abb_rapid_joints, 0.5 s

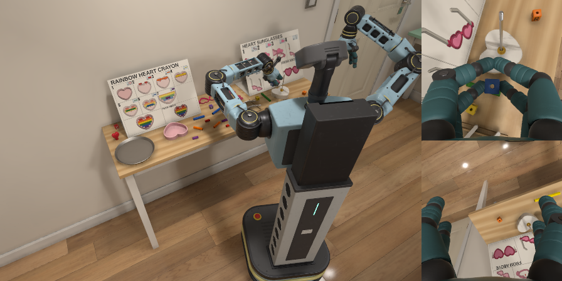R joints 135 56 -97 99 121 -115 -41, 395 -263 296, 0 0 -100, 0 100 0, 112, tips 19 -66 131, 19 66 131, -19 66 131, -19 -66 131. L joints 100 27 -95 91 -95 52 -77, 584 -27 125, 44 -46 -77, -80 -59 -11, 0, tips 19 8 127, 19 -4 126, -19 -14 130, -19 16 130. Torso joints 543. Base. Camera -714 435 923, 73 -5 -68, -10 -99 -4
T_ROB_R: MoveAbsJ [135.2,56.2,-97.0,99.2,121.3,-115.4,-41.3], vmax, fine, tool0;
T_ROB_R: g_MoveTo 111.7;
T_ROB_R: Set_thumb [18.6,-65.8,131.2];
T_ROB_R: Set_index [18.6,65.7,131.2];
T_ROB_R: Set_middle [-18.6,65.7,131.2];
T_ROB_R: Set_ring [-18.6,-65.7,131.2];
T_ROB_L: MoveAbsJ [100.3,26.9,-95.1,90.9,-95.1,51.8,-77.2], vmax, fine, tool0;
T_ROB_L: g_MoveTo 0.0;
T_ROB_L: Set_thumb [18.6,7.8,127.4];
T_ROB_L: Set_index [18.6,-4.0,126.1];
T_ROB_L: Set_middle [-18.6,-14.4,130.0];
T_ROB_L: Set_ring [-18.6,16.2,130.4];
Set_torso [543.1];
Set_base [0.0,0.0,0.0];

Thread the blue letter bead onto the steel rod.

T_ROB_L: MoveAbsJ [102.4,8.1,-88.2,63.1,-84.3,59.3,-89.0], vmax, fine, tool0;
T_ROB_L: Set_thumb [18.6,2.8,125.2];
T_ROB_L: Set_index [18.6,2.6,122.5];
T_ROB_L: Set_middle [-18.6,5.3,121.0];
T_ROB_L: Set_ring [-18.6,-4.3,121.4];
